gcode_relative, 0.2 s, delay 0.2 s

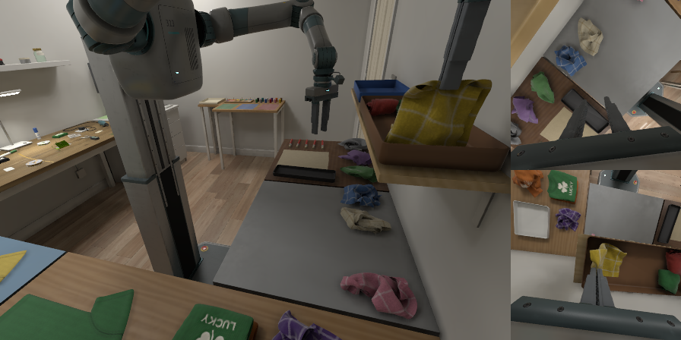R 775 -280 1307, 2 9 -100, 0 100 9, 2. L 561 192 1062, 0 0 -100, -64 -77 0, 41. Camera 591 -769 1377, -27 85 -46, 96 28 -5

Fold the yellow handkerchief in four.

T1 G91 G1 X0.5 Y-5.7 Z-6.6 A0.5 B0.2 C0.0 S0.0
